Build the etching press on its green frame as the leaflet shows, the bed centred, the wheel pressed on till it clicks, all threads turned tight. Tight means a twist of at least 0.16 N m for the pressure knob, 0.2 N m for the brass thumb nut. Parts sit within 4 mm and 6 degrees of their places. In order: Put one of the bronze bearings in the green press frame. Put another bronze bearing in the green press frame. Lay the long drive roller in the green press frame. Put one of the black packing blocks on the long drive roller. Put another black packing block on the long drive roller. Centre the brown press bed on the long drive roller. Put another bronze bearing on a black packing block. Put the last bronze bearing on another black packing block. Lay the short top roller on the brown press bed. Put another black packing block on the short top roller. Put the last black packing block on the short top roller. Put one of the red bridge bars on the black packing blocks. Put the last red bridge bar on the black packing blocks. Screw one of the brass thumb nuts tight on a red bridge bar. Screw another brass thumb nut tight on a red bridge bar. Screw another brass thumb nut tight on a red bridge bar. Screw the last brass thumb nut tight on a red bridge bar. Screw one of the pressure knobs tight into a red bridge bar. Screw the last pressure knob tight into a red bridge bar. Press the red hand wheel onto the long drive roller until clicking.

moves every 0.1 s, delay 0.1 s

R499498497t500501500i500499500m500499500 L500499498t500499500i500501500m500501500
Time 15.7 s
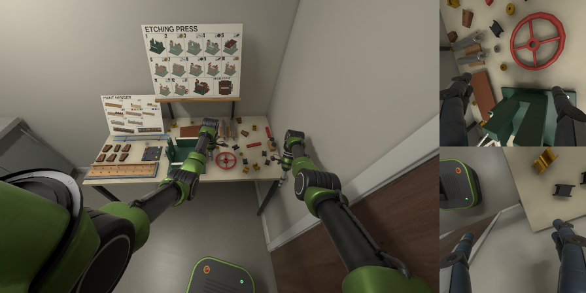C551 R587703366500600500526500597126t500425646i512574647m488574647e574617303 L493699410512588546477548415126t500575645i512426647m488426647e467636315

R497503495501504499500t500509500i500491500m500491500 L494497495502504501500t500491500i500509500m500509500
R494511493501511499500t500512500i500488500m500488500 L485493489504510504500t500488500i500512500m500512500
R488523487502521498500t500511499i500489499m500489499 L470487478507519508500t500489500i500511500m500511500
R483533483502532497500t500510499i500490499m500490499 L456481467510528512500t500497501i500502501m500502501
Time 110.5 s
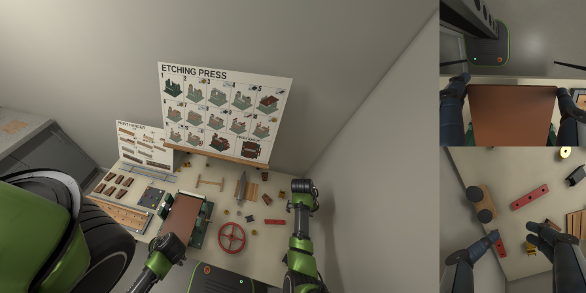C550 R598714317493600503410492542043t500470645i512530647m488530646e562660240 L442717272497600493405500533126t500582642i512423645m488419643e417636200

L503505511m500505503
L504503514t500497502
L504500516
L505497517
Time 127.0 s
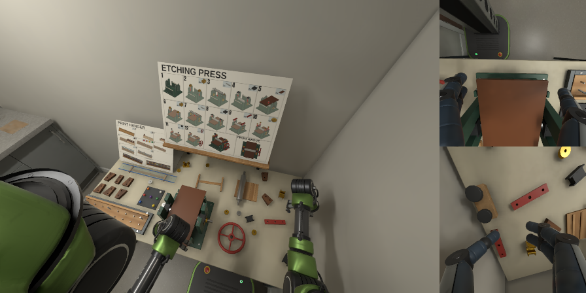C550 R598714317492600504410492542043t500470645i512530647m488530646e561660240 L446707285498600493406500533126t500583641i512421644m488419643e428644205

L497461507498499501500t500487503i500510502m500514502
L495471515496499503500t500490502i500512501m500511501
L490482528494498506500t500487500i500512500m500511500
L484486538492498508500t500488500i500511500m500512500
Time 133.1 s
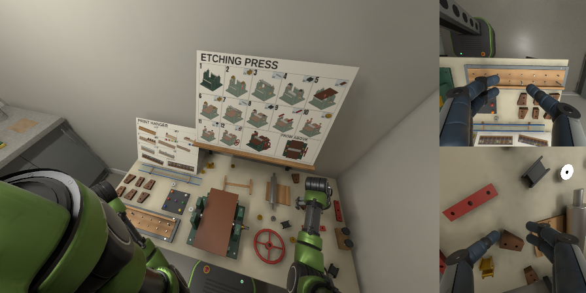C550 R614713321489599508410486541043t500470645i512530647m488530646e567658246 L392676300498600493406500533044t500531645i512470646m488470646e463659242

R559495542498501497500
R550496543496501496500
R540499538495501497500
R528503527
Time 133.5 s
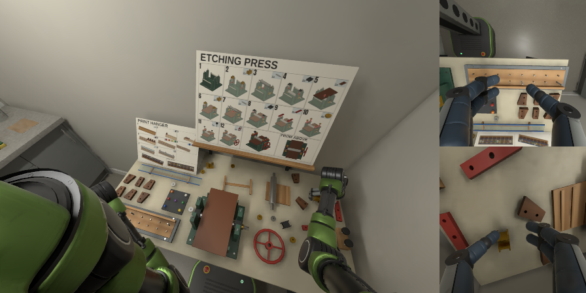C550 R633712334490599507410488541043t500470645i512530647m488530646e579651263 L392676300498600493406500533044t500531645i512470646m488470646e463659242

R517507517498501498500
R508507508
hold
hold
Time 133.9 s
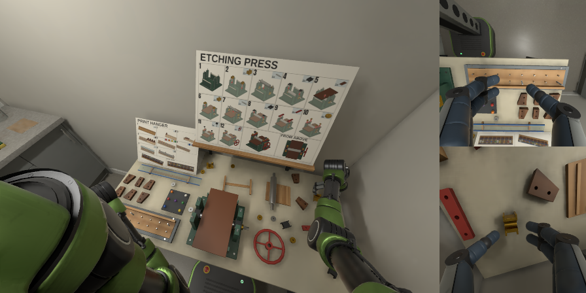C550 R641714341491600504410491542043t500470645i512530647m488530646e585643273 L392676299498600493406500533044t500531645i512470646m488470646e463659242

hold
hold
hold
hold
R499507497
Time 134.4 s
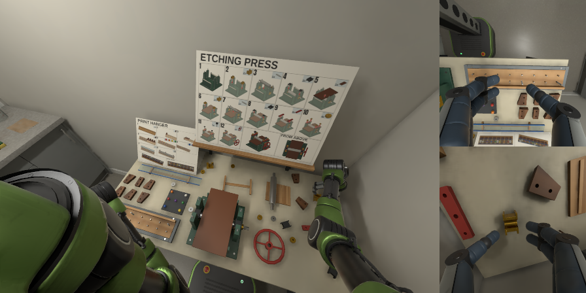C550 R641714342492600504410491542043t500470645i512530647m488530646e586643273 L392676299498600493406500533044t500531645i512470646m488470646e463659242

R498515496500499500500
R498524495
R499527497
R499525497
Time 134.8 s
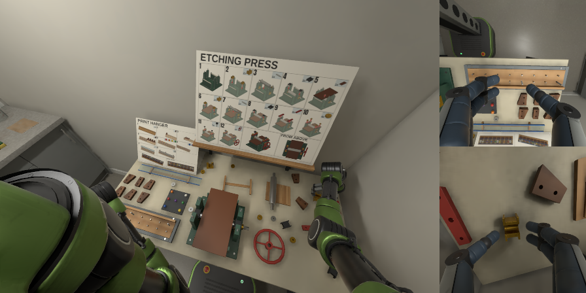C550 R641719341492600504410491542043t500470645i512530647m488530646e586643274 L392676299498600493406500533044t500531645i512470646m488470646e463659242

R499520498
R499512499
hold
hold
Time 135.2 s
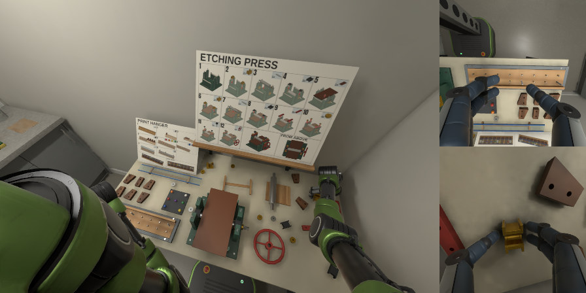C550 R641726340492600504409491542043t500470645i512530647m488530646e587642275 L392676299498600493406500533044t500531645i512470646m488470646e463659242

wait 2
Rt500508500i500491500m500492500
R500500499500501500500t500511500i500488500m500488500
Rt500511500i500488500m500488500
R500499499500500500500t500505499i500496499m500496499
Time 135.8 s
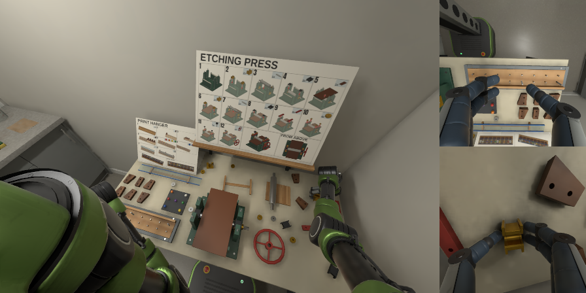C550 R641726341492600504410491542031t500476645i512523647m488524647e587641275 L392676299498600493406500533044t500531645i512470646m488470646e463659242

Rt500510496i500492497m500493497
R499499499500500500500t500518492i500486494m500487495
Rt500519492i500485494m500485495
R499497499t500519492i500483494m500484494
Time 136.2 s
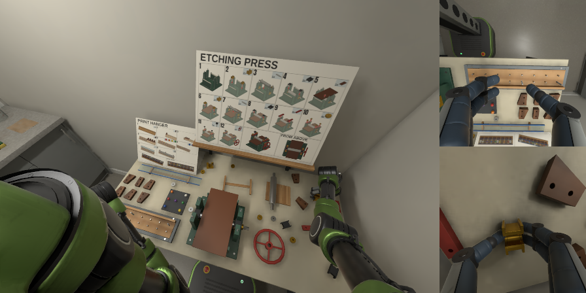C550 R641726340492600504410491542024t500480644i512520646m488521646e587641275 L392676299498600493406500533044t500531645i512470646m488470646e463659242

R498490498501501499500
R496482495503504499500
R491478490506510499500
R484478485510518500500 L499500498
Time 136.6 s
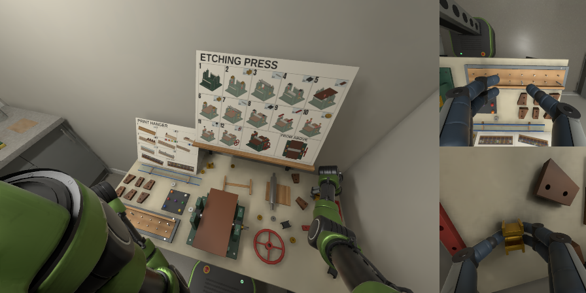C550 R640723340493600506411491544023t500480644i512520646m488520646e586643274 L392676299498600493406500533044t500531645i512470646m488470646e463659242

R475481480514527501500
R466485478517534502500
R457488478518538504500
R450490481518540506500
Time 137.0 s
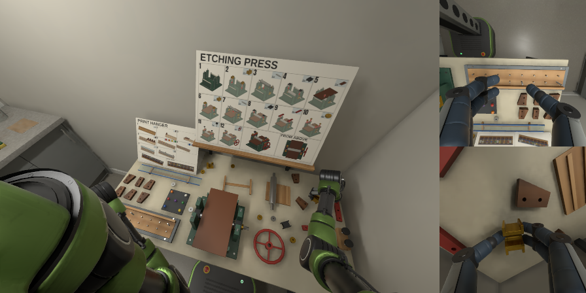C550 R632718335497597523428482567023t500480644i512520646m488520646e578652261 L392676299498600493406500533044t500531645i512470646m488470646e463659242

R444490485517541508500
R438491489516542509500
R433491492515542511500
R428492495514541513500
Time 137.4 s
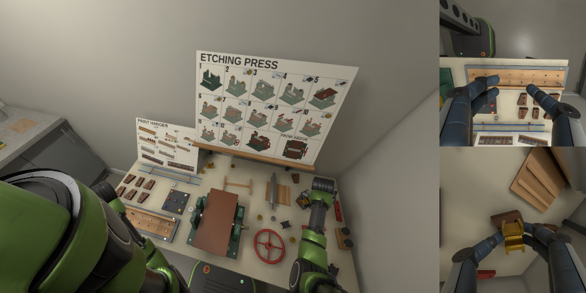C550 R614714331505591542466462586023t500480644i512520646m488520646e568658247 L392676299498600493406500533044t500531645i512470646m488470646e463659242

R423491497513540515500
R420490499512540516500
R418487501510538517500
R418485503507537518500
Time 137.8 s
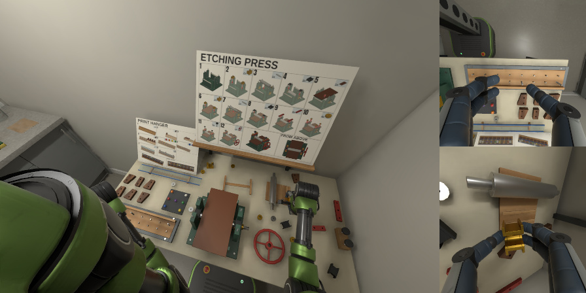C550 R590711330513585551513448584023t500480644i512520646m488520646e560661235 L392676299498600493406500533044t500531645i512470646m488470646e463659242

R418481504504534518500
R419478504501533518500
R420474503498531517500
R420472501496531517500
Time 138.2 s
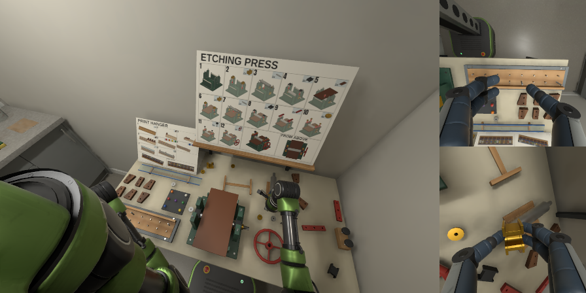C550 R564705332517586549554450568023t500480644i512520646m488520646e558661231 L392676300498600493406500533044t500531645i512470646m488470646e463659242

R421470495494530516500
R422470489493530515500
R424470481491529514500
R425470475491529513500
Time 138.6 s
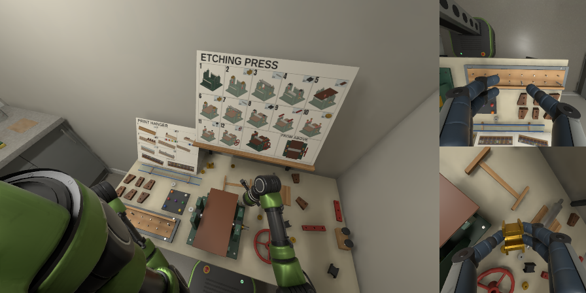C550 R539696330518591537581465547023t500480644i512520646m488520646e556661234 L392676299498600493406500533044t500531645i512470646m488470646e463659242

R426471471490529512500
R427473469490529511500
R426475471490528511500
R424477474490528510500
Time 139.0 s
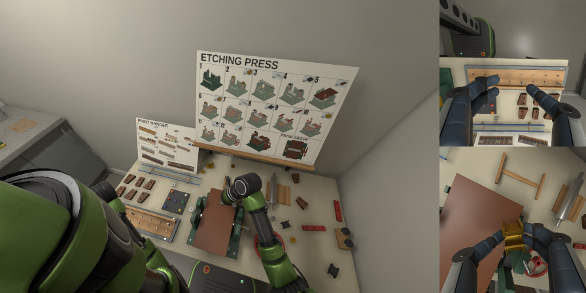C550 R515687320516596521596480521023t500480644i512520646m488520646e554660237 L392676299498600493406500533044t500531645i512470646m488470646e463659242

R421479479490528508500
R420482485491528507500
R426487491492525506500
R435493495493521505500
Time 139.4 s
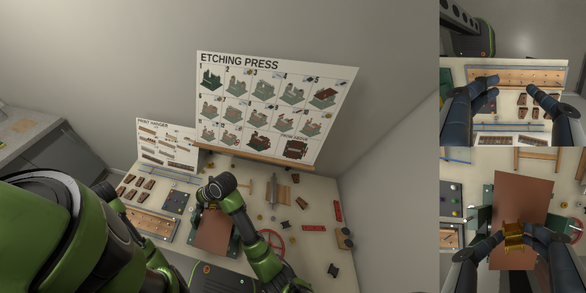C550 R490681314512599506599488491023t500480644i512520646m488520646e547659243 L392676299498600493406500533044t500531645i512470646m488470646e463659242

R453499498495515503500
R470504499497510502500
R486504499
hold
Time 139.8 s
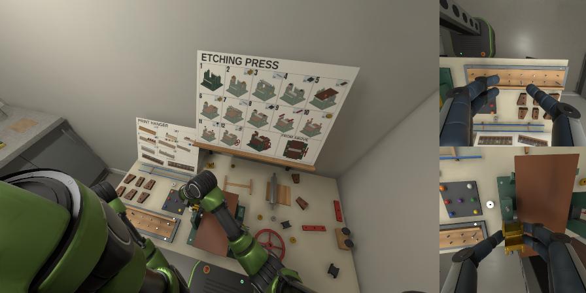C550 R475681313510600498596490475023t500480644i512520646m488520646e539656248 L393676299498600493406500533044t500531645i512470646m488470646e464659242

hold
hold
hold
hold
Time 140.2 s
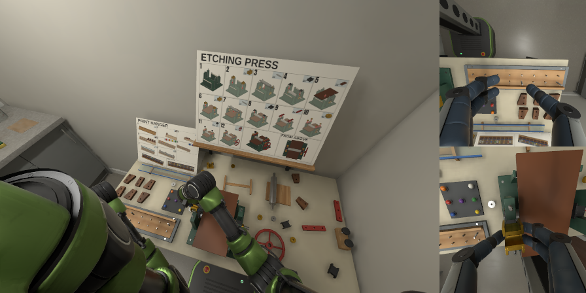C550 R474682313509600498596491474023t500480644i512520646m488520646e538656249 L392676299498600493406500533044t500531645i512470646m488470646e463659242

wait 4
R501499498
R502499498
hold
hold
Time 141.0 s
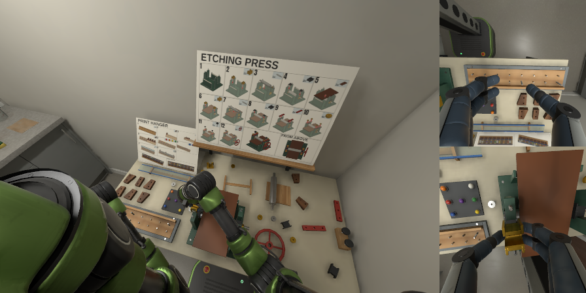C550 R474682313509600498596491474023t500480644i512520646m488520646e538656248 L392676299498600493406500533044t500531645i512470646m488470646e464659242

hold
R502503499501500500500
R502508499502500500500
R502511499
R501511498
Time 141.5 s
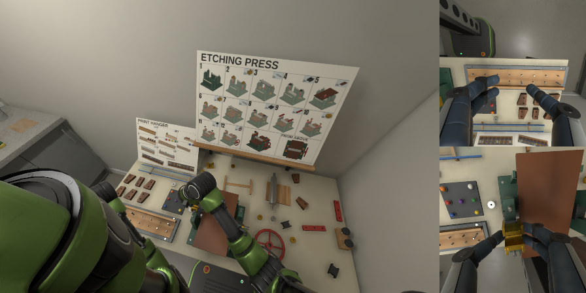C550 R475683313509600498596491474023t500480644i512520646m488520646e539657248 L392676299498600493406500533044t500531645i512470646m488470646e463659242

hold
R501503498
hold
hold
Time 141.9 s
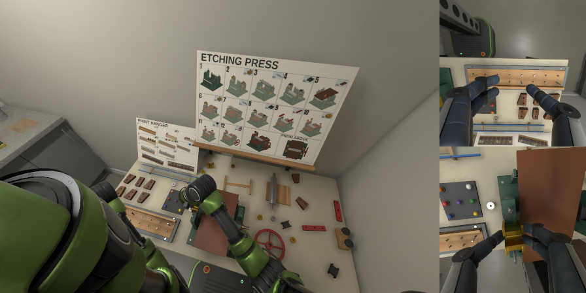C550 R475686313509600499596491474023t500480644i512520646m488520646e540657247 L392676299498600493406500533044t500531645i512470646m488470646e464659242

hold
R501508499
R501517499
R501527499
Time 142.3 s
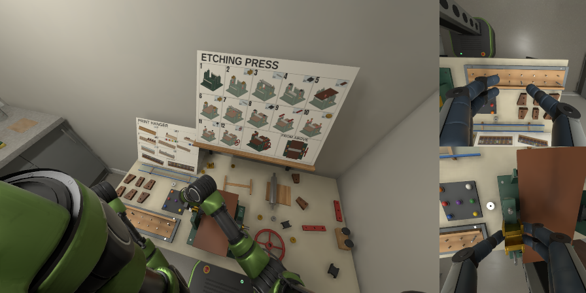C550 R475687313509600499596491474023t500480644i512520646m488520646e540657247 L393676299498600493406500533044t500531645i512470646m488470646e464659242

R501529499
R501526499
R501519499
hold
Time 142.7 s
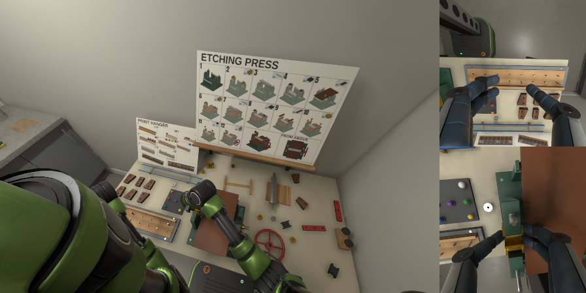C550 R475697313509600499596491474023t500480644i512520646m488520646e542658245 L393676299498600493406500533044t500531645i512470646m488470646e464659242

R501504498
hold
hold
hold
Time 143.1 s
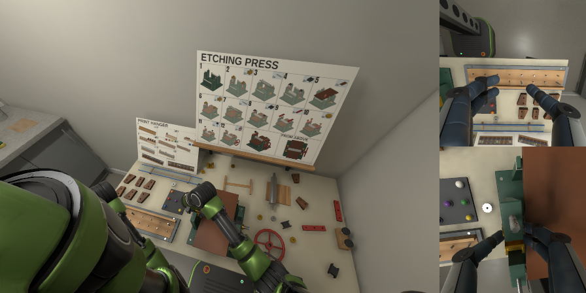C550 R475699313509600499596491474023t500480644i512520646m488520646e542658244 L392676299498600493406500533044t500531645i512470646m488470646e464659242

R501499499t500514495i500487495m500488496 L509502506501503500500
R501497499500501500500t500505499i500495499m500496499 L517506516502506500500
R501487499t500499500i500501500m500501500 L530512530504511500500
R502474499500500500500t500498500i500502500m500502500 L540516540505515500500
R503464499501499500500t500498500i500504500m500503500 L549519548507519500500
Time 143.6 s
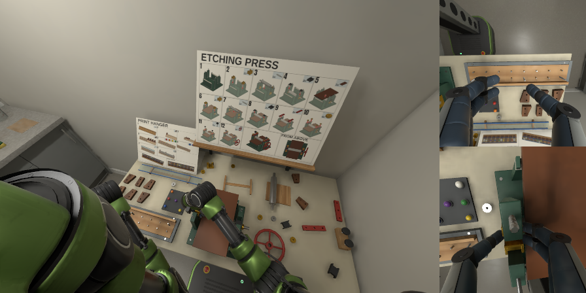C550 R475698313509600499596491474026t500478645i512521647m488521646e542658245 L397678304497600495407500538044t500531645i512470646m488470646e463659240

R506460498502496500500t500496500i500504500m500504500 L554520552507521500500
R517463496505490499500t500489500i500512500m500511500 L556520553508522501500
R531467493509482499500i500510500 L557520554508522502500
R550474490514473497500t500493501 L558520553509522502500
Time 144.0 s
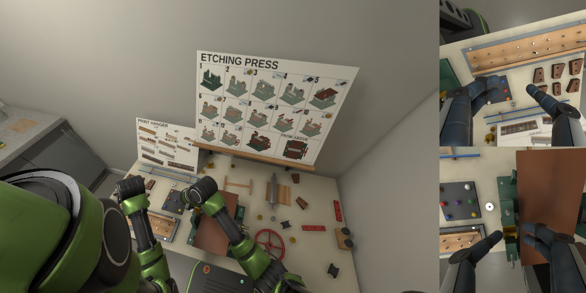C550 R476686313509600502597492477036t500473645i512526647m488526646e541658246 L413684321496600502418496557044t500531645i512470646m488470646e459658234

R564478488518466495500t500497501 L559520554509522502500
R573483487520462491500t500498500m500502500 L559520553509522503500
R576486487521461488500t500499500 L558520554509522503500
R576491488521461485500 L557521554508521504500
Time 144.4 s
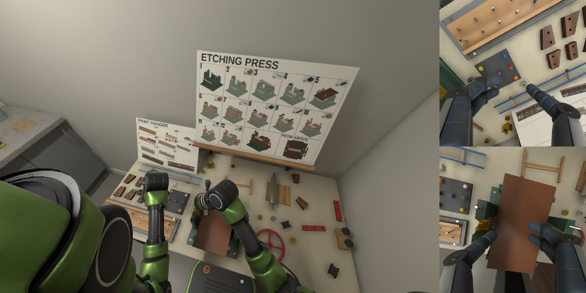C550 R494678310509597523599488509051t500466646i512533647m488533646e551660236 L431691339494599512435488575044t500531645i512470646m488470646e453659236

R576495489520461482500 L557520555508521504500
R575501491519462479500 L557520555508521505500
R574507493518463477500 L557521554508521505500
R571516496515463474500 L557522554508521506500
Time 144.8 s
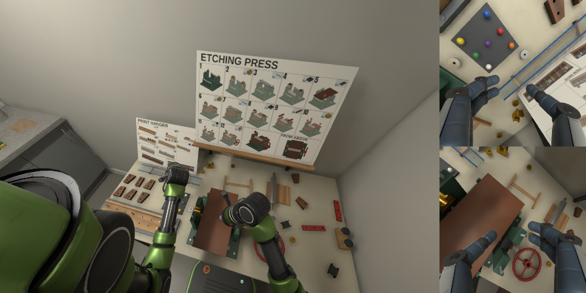C550 R519676308509586549583465545052t500465646i512534647m488534646e561661219 L449698357493598521455478586044t500531645i512470646m488470646e450661246

R567524498511464472500 L557523553508521507500
R562531501506464469500 L556523554507520507500
R558536504502465468500 L554522555506519508500
R554538507497465467500 L550520555503516507500
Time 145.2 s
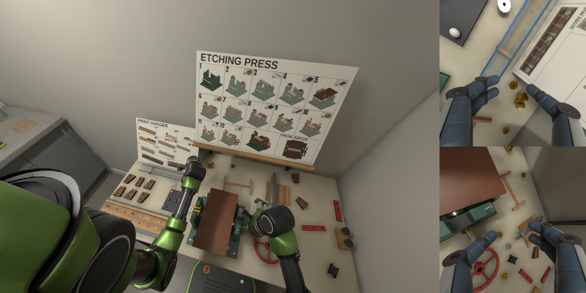C550 R541682308509575565545438565052t500465646i512534647m488534646e563658204 L467706375491595530478468592044t500531645i512470646m488470646e452661259

R550538509493466467500 L545517551501513507500
R547534510489466468500 L534515541500509505500
R544531511486466469500 L523513528500506504500
R542527512483466470500 L512509515
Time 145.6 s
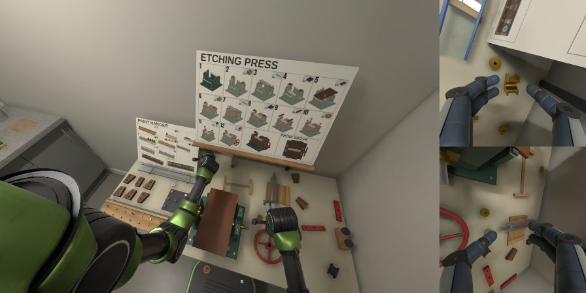C550 R558694311509575565494435576052t500465646i512534647m488534646e559658203 L483712392488593534495466594044t500531645i512470646m488470646e459658276

R540523513481467472500 L505504506500502501500
R539520513478467474500
R538518514477466475500
R537517515475466478500
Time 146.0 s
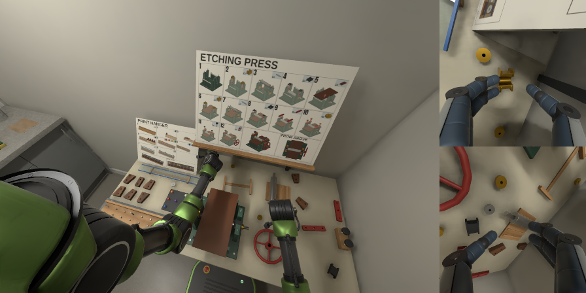C550 R571702314511584553447459575052t500465646i512534647m488534646e558660212 L486715396488593534499466594044t500531645i512470646m488470646e461657281

R535515515474465480500
R534514515474466483500
R531512514476468485500
R525509511480474489500
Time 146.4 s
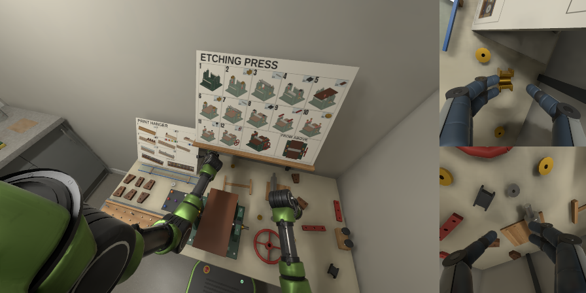C550 R583708319514594533416493554052t500465646i512534647m488534646e557661224 L486715396488593534499466594044t500531645i512470646m488470646e461657280

R518506508485480492500
R511503504491488495500
hold
R502500500
